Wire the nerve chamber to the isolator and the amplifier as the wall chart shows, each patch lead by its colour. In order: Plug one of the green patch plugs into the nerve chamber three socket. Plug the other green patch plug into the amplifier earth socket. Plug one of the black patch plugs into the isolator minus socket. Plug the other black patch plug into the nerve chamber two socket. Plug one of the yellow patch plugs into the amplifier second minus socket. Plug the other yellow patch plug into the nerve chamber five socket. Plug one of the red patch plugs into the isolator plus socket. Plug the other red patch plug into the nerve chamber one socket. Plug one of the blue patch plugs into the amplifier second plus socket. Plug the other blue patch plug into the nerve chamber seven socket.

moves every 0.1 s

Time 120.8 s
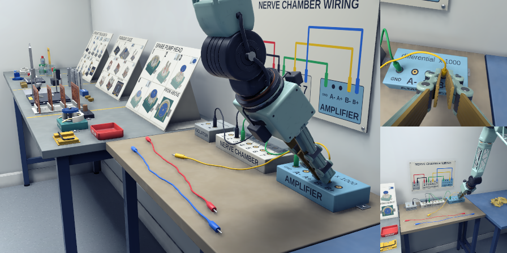C515 R569579459559575530544502410010e483404419

hold
R500499500500500501511
hold
hold
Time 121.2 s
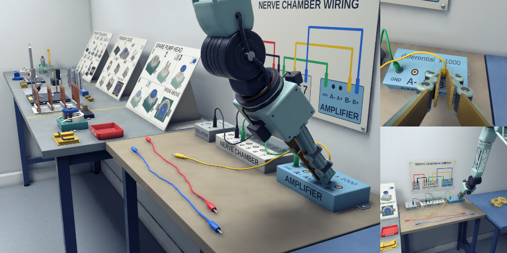C515 R569579459559575530544501410015e483404419

hold
hold
hold
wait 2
R493490497
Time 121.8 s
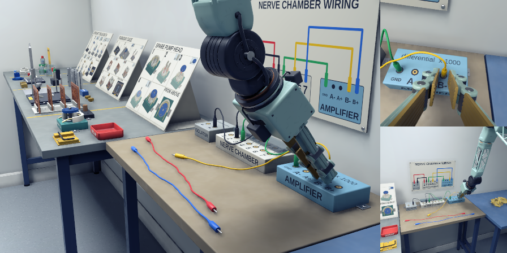C515 R569578459559575530544501410022e483404419

R484479494
R474467493500503503500
R468466497499505507500
R466471506499508512500
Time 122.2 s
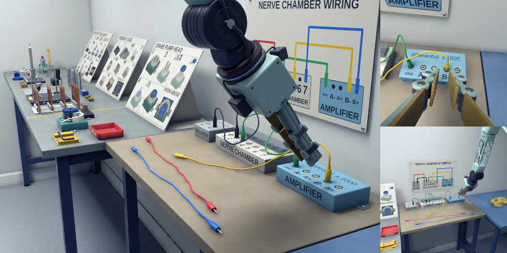C515 R557565457556578527539504408022e474391418

R467481515500510515500
R471493523500511517500
R473498527500512517500
R477500528501511517500
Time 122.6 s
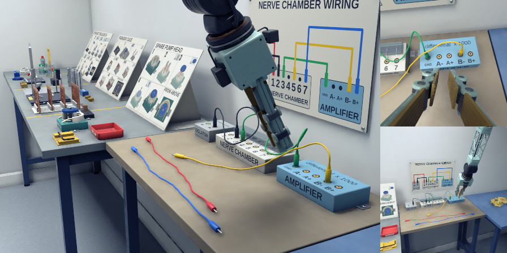C515 R546562466542589520522512403022e463382423

R478503528501511517500
R480503526502510517500
R479502529502510516500
R480502528503510516500
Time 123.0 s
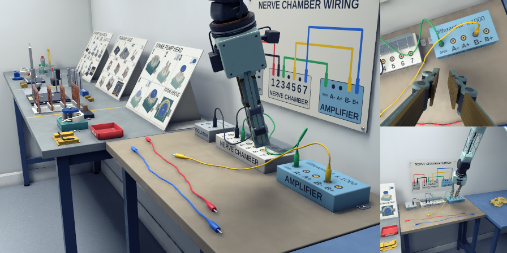C515 R537563477524596517504517402022e461383429

R482503525504511517500
R483503524504510517500
R483504524504510517500
R483504523505510517500
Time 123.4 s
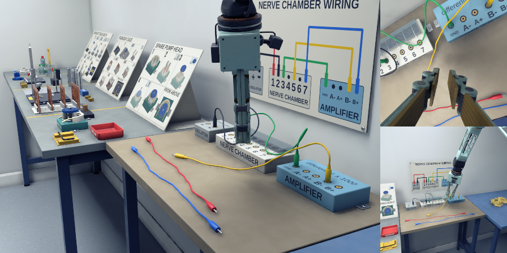C515 R531564485507598519486519403022e463388433

R485503522505509518500
R485504521506509518500
R486505520506509518500
R486506519505508518500
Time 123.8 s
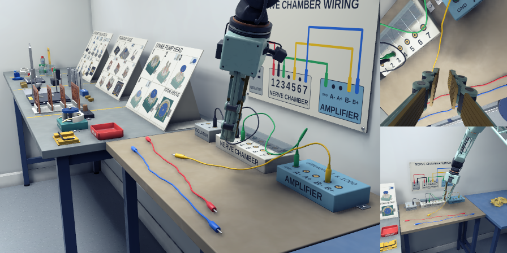C515 R524566495484595525467519408022e469395435

R487507519505508518500
R487509519505508518500
R488510518506508518500
R489511517506507519500
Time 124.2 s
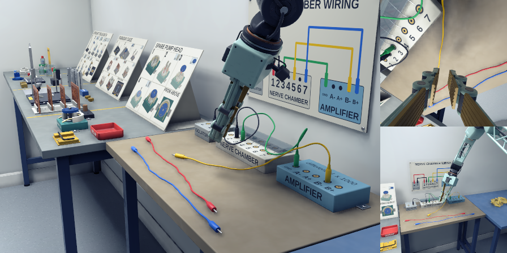C515 R518569503465588533452514413022e476406436

R489512516506507519500
R490514515506506519500
R489515515506506519500
R488519518506505519500
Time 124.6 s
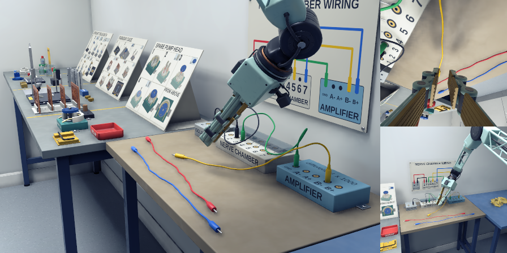C515 R514574509447574541443505418022e486423437

R485522520505504517500
R485522519504502512500
R487518516503500507500
R492509509
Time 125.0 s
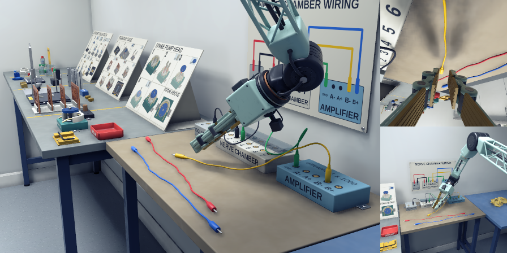C515 R508581517437564544442499419022e491440441

R497504503
hold
hold
hold
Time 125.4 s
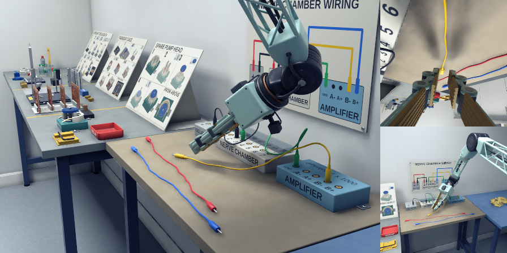C515 R508582517437563545442500419022e491440442

hold
R494503505
R487505511
R480508516
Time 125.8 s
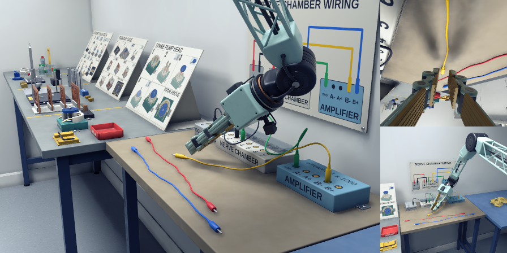C515 R504583520437563545442500419022e490440443

R478509517
R481512515500501500500
R485512511
R491511506
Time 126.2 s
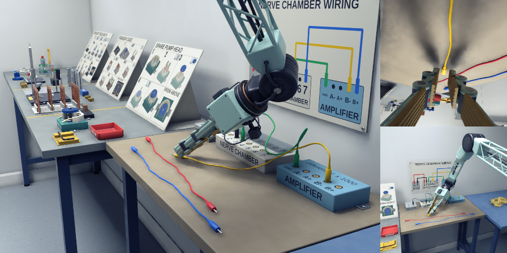C515 R497588525437563546441500419022e487441449

R495507504
R498504502
hold
R500500500500500500478
hold
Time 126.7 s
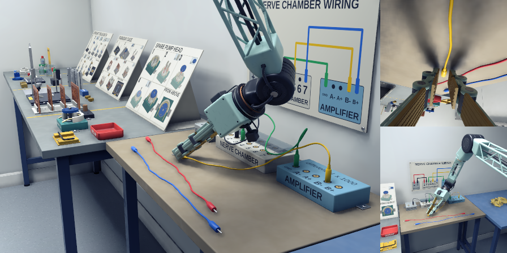C515 R496589526438563546441500419022e487443450

hold
hold
hold
hold
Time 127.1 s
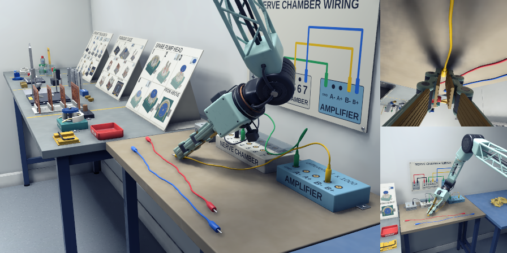C515 R496589526438563546441500419010e487443450

hold
hold
R502487499500500498500
R505473499501500495500
R509465498501498488500
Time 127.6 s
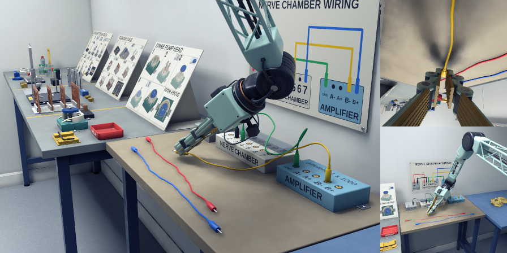C515 R497584526439564547441502420010e486437449

R512468498500496483500
R512472498500495481500
R513475497500495480500
R513478497499495480500
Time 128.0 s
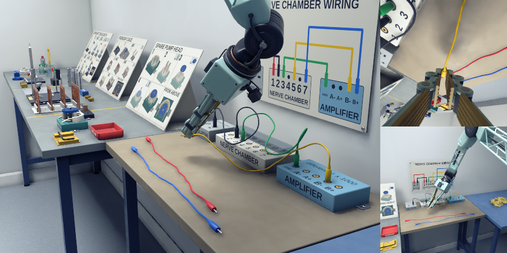C515 R502572525455577545448518417010e477416447

R513478498499495480500
R512478499499494480500
R512479499499493480500
R514482498498493480500
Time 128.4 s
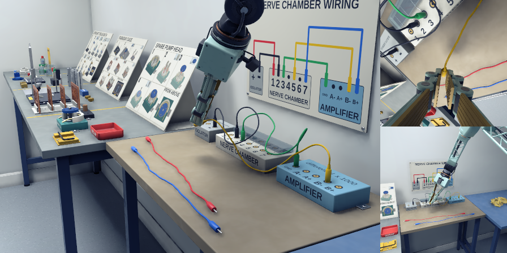C515 R508563524475587542462531413010e466400445

R515484497498494481500
R516486497498494481500
R518488498498493481500
R518492497497493481500
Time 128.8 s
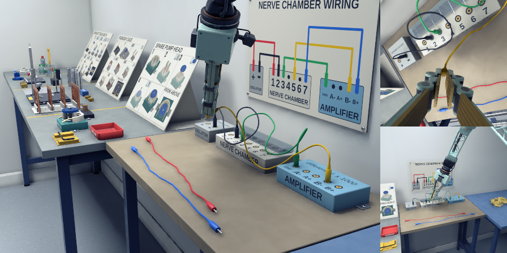C515 R514557523495592539480537409010e458390445

R519494497497493481500
R519496497496493480500
R520498497496493480500
R520499497496493481500
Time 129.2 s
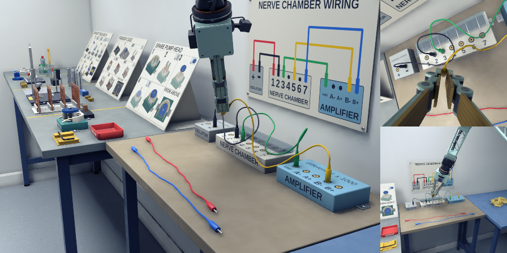C515 R522555522515592536500536407010e452385446

R520500497495493481500
R520500497495492482500
R519501497495492482500
R520503495494492481500
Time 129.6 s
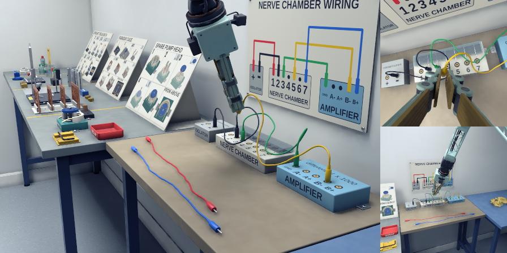C515 R531555520533588533520527406010e449384448

R520505496494493481500
R517514495493492482500
R515521497493492483500
R509531500492492485500
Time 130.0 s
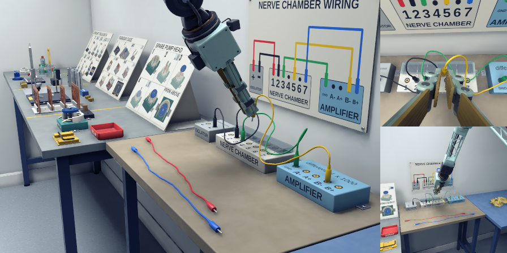C515 R539559519550581530536512408010e450389453

R503538500492492487500
R500536501494495492500
R500529501
R499517500
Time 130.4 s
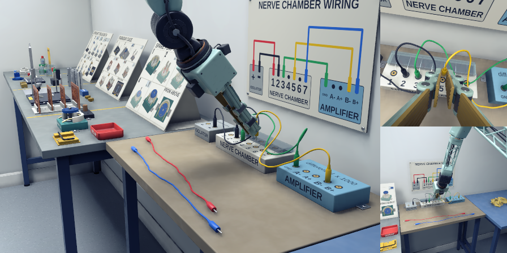C515 R539572519558577528544499410010e454400462

hold
hold
R500500499
hold
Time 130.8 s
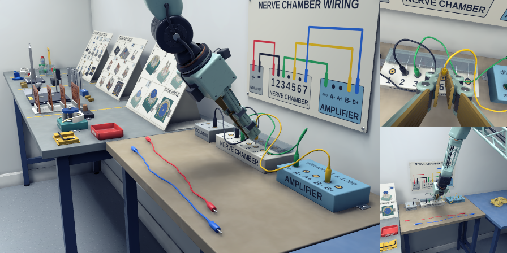C515 R539574519557577528544500410010e454401462

hold
hold
hold
R500503500499500500500
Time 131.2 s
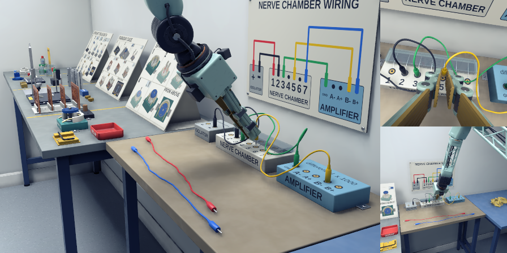C515 R539574519557577528544500410010e454401462

R500505500
R500506500
R500506500
R500507500
